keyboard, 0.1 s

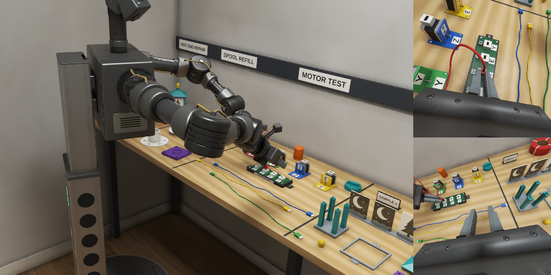R 273 619 1288, 61 64 46, 61 0 -80, 26. L 271 766 1586, 47 73 -49, -73 1 -68, 8. Base. Camera 1615, 1 38 92, 100 -3 0

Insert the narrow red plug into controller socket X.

L> x8
